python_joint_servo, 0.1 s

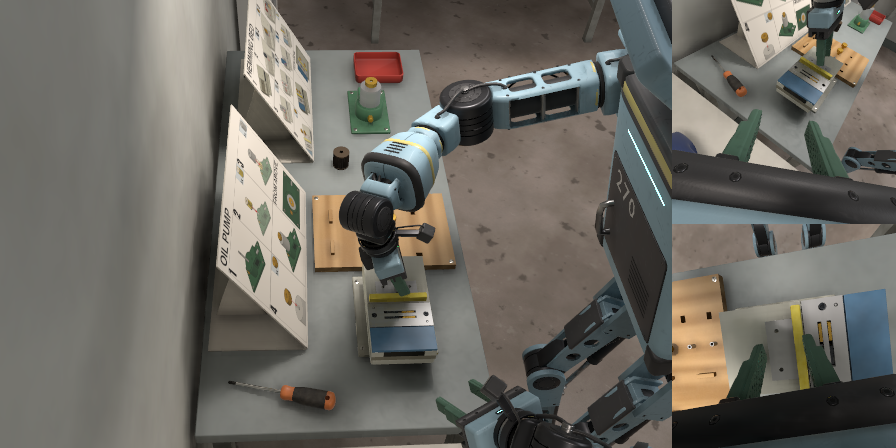R joints 89 4 -85 58 93 -102 50, 475 -24 112, -37 -5 -93, -9 100 -1, 42. L joints 104 84 -103 118 -54 35 -52, 428 280 219, 37 -73 -58, -89 -46 0, 50. Torso joints 497. Base. Camera 667 791 1193, -5 -66 -75, -100 5 3
right.servo_j([1.560, 0.066, -1.480, 1.007, 1.619, -1.773, 0.867])
right.gripper.move(0.042)
left.servo_j([1.809, 1.464, -1.799, 2.066, -0.950, 0.615, -0.912])
left.gripper.move(0.050)
torso.move(0.497)
base.move(0.000, 0.000, 0.000)

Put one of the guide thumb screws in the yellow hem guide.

right.servo_j([1.593, 0.078, -1.556, 1.030, 1.618, -1.843, 0.573])
